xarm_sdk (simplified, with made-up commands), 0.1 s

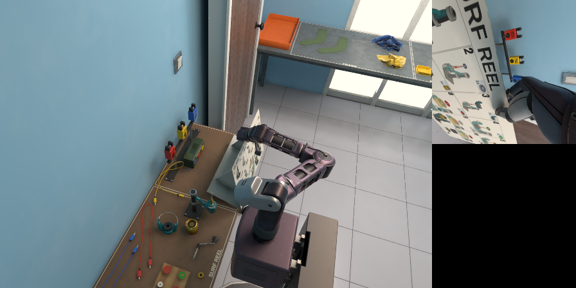R 229 -588 283, -12 -61 -78, 99 -1 -14, 0, tips 13 33 104, 20 43 106, 5 44 105, -8 36 47, -18 35 43. Base. Camera 64 420 1373, 20 -64 -74, -95 -32 2
arm.set_servo_cartesian([228.6, -588.1, 283.4, -169.8, 37.4, 95.8])
arm.set_gripper_position(0)
arm.move_thumb(13.2, 32.5, 104.4)
arm.move_index(20.3, 43.0, 105.7)
arm.move_middle(5.4, 43.5, 105.1)
arm.move_ring(-8.3, 35.6, 47.2)
arm.move_little(-18.3, 35.2, 42.6)
base.move(0.0, 0.0, 0.0)

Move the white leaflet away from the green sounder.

arm.set_servo_cartesian([220.9, -587.7, 275.0, -169.7, 37.3, 95.9])
arm.move_thumb(14.7, 47.0, 98.7)
arm.move_index(17.6, 33.8, 102.0)
arm.move_middle(4.6, 36.3, 101.4)
arm.move_ring(-8.4, 34.9, 47.9)
arm.move_little(-18.0, 35.2, 42.5)
base.move(-0.1, 0.1, 0.0)
